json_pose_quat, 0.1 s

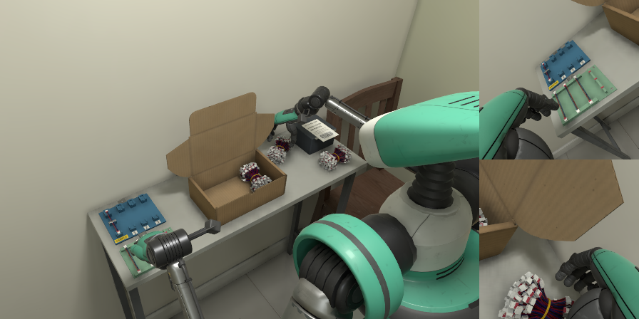R 648 -162 889, 0 0 -100, 86 51 0, 64, tips 15 7 124, 21 86 125, 4 86 125, -13 87 122, -27 89 109. L 359 417 956, 0 0 -100, -100 0 0, 96, tips 15 12 123, 21 -106 124, 4 -106 125, -13 -107 122, -28 -104 102. Base. Camera -170 584 1731, 62 -44 -65, -56 -83 2
{"right": {"position": [0.648, -0.162, 0.889], "rotation": [0.002, -0.494, -0.869, 0.002], "gripper": 0.064, "thumb": [0.015, 0.007, 0.124], "index": [0.021, 0.086, 0.125], "middle": [0.004, 0.086, 0.125], "ring": [-0.013, 0.087, 0.122], "little": [-0.027, 0.089, 0.109]}, "left": {"position": [0.359, 0.417, 0.956], "rotation": [0.000, 0.707, -0.707, 0.000], "gripper": 0.096, "thumb": [0.015, 0.012, 0.123], "index": [0.021, -0.106, 0.124], "middle": [0.004, -0.106, 0.125], "ring": [-0.013, -0.107, 0.122], "little": [-0.028, -0.104, 0.102]}, "base": [0.000, 0.000, 0.000]}

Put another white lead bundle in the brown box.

{"right": {"position": [0.649, -0.162, 0.858], "rotation": [0.000, -0.490, -0.872, 0.001], "thumb": [0.015, 0.008, 0.124], "ring": [-0.013, 0.087, 0.121]}}
